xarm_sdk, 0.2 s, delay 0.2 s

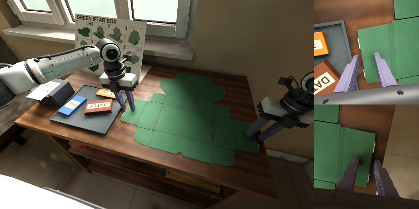R 513 -250 17, -1 11 -99, 2 -99 -11, 36. L 506 267 17, -1 -10 -99, 2 -99 10, 36. Base. Head 17 47. Camera 146 23 480, 65 20 -73, 29 -96 0
right.set_servo_cartesian([513.1, -250.2, 17.3, -173.8, 0.3, 1.0])
right.set_gripper_position(236)
left.set_servo_cartesian([506.0, 266.6, 17.2, 174.0, 0.4, 0.9])
left.set_gripper_position(240)
base.move(0.0, 0.0, 0.0)
head.move(16.8, 47.0)

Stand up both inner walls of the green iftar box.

right.set_servo_cartesian([512.5, -229.6, 33.2, -173.9, 0.2, 1.0])
left.set_servo_cartesian([505.6, 246.9, 32.8, 174.0, 0.4, 0.9])
